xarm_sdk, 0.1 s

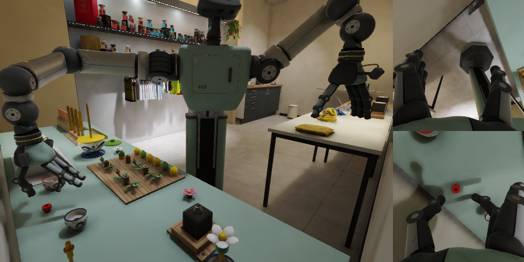R 431 -557 76, -1 7 -100, -16 98 7, 52, tips 0 -36 145, 23 98 133, 0 34 147, -23 101 131. L 433 330 306, 0 0 -100, 0 -100 0, 126, tips 0 76 145, 23 -74 147, 0 -74 147, -23 -74 147. Base. Camera 997 -157 412, -96 9 -27, 9 100 2
right.set_servo_cartesian([430.6, -556.7, 76.1, 175.9, 0.2, -170.7])
right.set_gripper_position(349)
right.move_thumb(0.0, -35.9, 144.9)
right.move_index(23.0, 98.2, 133.1)
right.move_middle(0.0, 33.5, 146.6)
right.move_ring(-23.0, 100.7, 130.9)
left.set_servo_cartesian([433.2, 330.1, 305.6, 180.0, 0.1, 0.0])
left.set_gripper_position(850)
left.move_thumb(0.0, 75.7, 144.9)
left.move_index(23.0, -74.1, 146.5)
left.move_middle(0.0, -74.1, 146.5)
left.move_ring(-23.0, -74.1, 146.5)
base.move(0.0, 0.0, 0.0)

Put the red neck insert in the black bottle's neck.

right.set_servo_cartesian([428.6, -563.4, 71.8, 176.3, 0.1, -169.7])
right.move_thumb(0.0, -35.2, 145.1)
right.move_index(23.0, 101.1, 131.1)
right.move_middle(0.0, 34.0, 146.7)
right.move_ring(-23.0, 103.0, 128.8)
left.set_servo_cartesian([432.8, 330.2, 305.5, 179.9, 0.0, 0.0])
